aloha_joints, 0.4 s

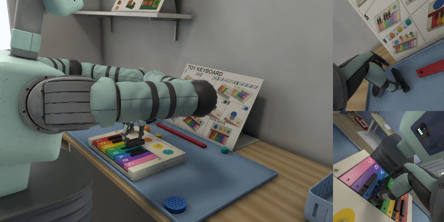R joints 95 36 -77 98 158 -110 -64, 380 -28 82, 1 0 -100, -100 2 -1, 29, tips 13 11 104, 13 67 105, 6 38 53. L joints 78 54 -63 87 72 -90 101, 659 231 51, -1 0 -100, -93 -36 0, 39, tips 12 -4 105, 12 -75 106, 5 -37 62. Torso joints 165. Base. Camera -96 -758 474, 61 72 -32, 77 -64 4
[1.357, 0.942, -1.100, 1.515, 1.251, -1.569, 1.764, 0.49, 0.012, -0.004, 0.105, 0.012, -0.075, 0.106, 0.005, -0.037, 0.062, 1.652, 0.635, -1.339, 1.702, 2.763, -1.928, -1.113, 0.35, 0.013, 0.011, 0.104, 0.013, 0.067, 0.105, 0.006, 0.038, 0.053, 0.165, 0.000, 0.000, 0.000]

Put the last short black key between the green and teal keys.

[1.357, 0.942, -1.099, 1.515, 1.251, -1.569, 1.763, 0.49, 0.013, -0.004, 0.105, 0.012, -0.075, 0.106, 0.005, -0.037, 0.062, 1.640, 0.620, -1.346, 1.691, 2.759, -1.937, -1.127, 0.16, 0.014, 0.028, 0.102, 0.015, 0.050, 0.102, 0.006, 0.038, 0.053, 0.165, 0.000, 0.000, 0.000]
